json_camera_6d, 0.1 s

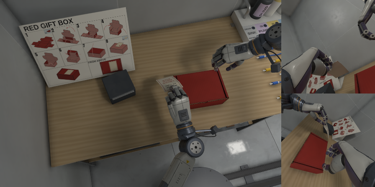R 332 -103 852, -9 36 93, -100 -4 -8, 34, tips 15 22 125, 21 71 125, 4 71 125, -12 72 122, -28 74 109. L 129 -15 810, -26 -65 71, 12 71 69, 0, tips 15 -40 124, 24 -51 125, 6 -51 125, -10 -42 56, -22 -41 51. Base. Camera 921, 0 -37 -93
{"right": {"position": [0.332, -0.103, 0.852], "rotation": [-0.005, 0.931, -0.365, -0.996, -0.036, -0.078], "gripper": 0.034, "thumb": [0.015, 0.022, 0.125], "index": [0.021, 0.071, 0.125], "middle": [0.004, 0.071, 0.125], "ring": [-0.012, 0.072, 0.122], "little": [-0.028, 0.074, 0.109]}, "left": {"position": [0.129, -0.015, 0.810], "rotation": [0.957, -0.267, 0.110, 0.119, 0.712, 0.692], "gripper": 0.000, "thumb": [0.015, -0.040, 0.124], "index": [0.024, -0.051, 0.125], "middle": [0.006, -0.051, 0.125], "ring": [-0.010, -0.042, 0.056], "little": [-0.022, -0.041, 0.051]}, "base": [0.000, 0.000, 0.000]}

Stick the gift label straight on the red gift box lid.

{"right": {"position": [0.332, -0.103, 0.852], "rotation": [-0.005, 0.931, -0.365, -0.996, -0.036, -0.078], "gripper": 0.034, "thumb": [0.015, 0.022, 0.124], "index": [0.021, 0.071, 0.125], "middle": [0.004, 0.071, 0.125], "ring": [-0.012, 0.072, 0.122], "little": [-0.028, 0.074, 0.109]}, "left": {"position": [0.191, -0.028, 0.815], "rotation": [0.971, -0.220, 0.092, 0.098, 0.718, 0.690], "gripper": 0.000, "thumb": [0.017, -0.055, 0.119], "index": [0.022, -0.043, 0.122], "middle": [0.005, -0.044, 0.121], "ring": [-0.010, -0.042, 0.056], "little": [-0.021, -0.040, 0.052]}, "base": [0.000, 0.000, 0.000]}
